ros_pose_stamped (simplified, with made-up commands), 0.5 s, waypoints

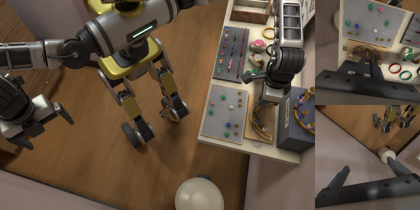R 252 -392 272, 0 0 -100, 0 100 0, 110. L 489 211 128, 0 0 -100, -63 78 0, 14. Base. Camera 627 -238 812, -43 20 -88, 56 82 -9
right_pose: {position: {x: 0.2518, y: -0.3920, z: 0.2716}, orientation: {x: 0.000, y: -1.000, z: 0.000, w: 0.000}}
right_gripper: {position: 0.1100}
left_pose: {position: {x: 0.4888, y: 0.2112, z: 0.1277}, orientation: {x: -0.332, y: 0.943, z: 0.000, w: 0.000}}
left_gripper: {position: 0.0141}
base: {forward: 0.0000, left: 0.0000, turn_left: 0.000}

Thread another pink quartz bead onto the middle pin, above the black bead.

right_pose: {position: {x: 0.2516, y: -0.3912, z: 0.2716}, orientation: {x: 0.000, y: -1.000, z: 0.000, w: 0.000}}
left_pose: {position: {x: 0.4888, y: 0.2112, z: 0.1027}, orientation: {x: -0.332, y: 0.943, z: -0.001, w: 0.002}}
left_gripper: {position: 0.0113}
base: {forward: -0.0003, left: 0.0000, turn_left: 0.000}
